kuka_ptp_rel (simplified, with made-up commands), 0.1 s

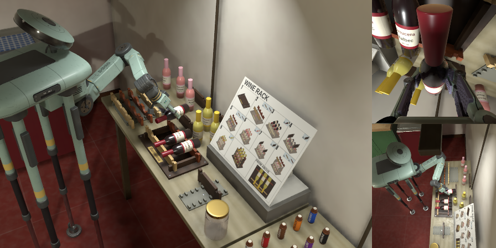R joints -6 110 72 127 97 95 60, 505 -380 143, 50 -27 -82, 12 96 -24, 49. Torso joints 607. Base. Camera -630 -1403 1238, 61 51 -60, 65 -76 1

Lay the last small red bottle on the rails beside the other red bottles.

PTP_REL {A1 1.61, A2 0.90, A3 1.07, A4 0.57, A5 -0.77, A6 0.76, A7 1.99}
GRIP(38.2)
